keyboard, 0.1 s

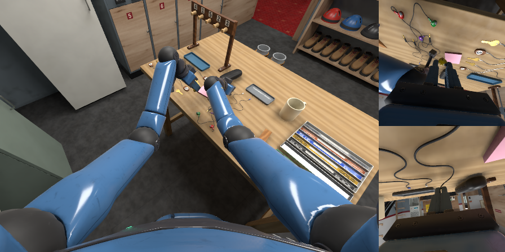R 239 645 695, 61 59 53, -66 1 75, 4. L 29 548 599, 48 85 23, -59 12 80, 20. Camera 686, 0 83 56, 100 0 0

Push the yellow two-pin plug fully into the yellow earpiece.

R> a12 r9 s14 i2 q1 l4 x3 L> a3 r7 w17 k1 q6 l1 x20
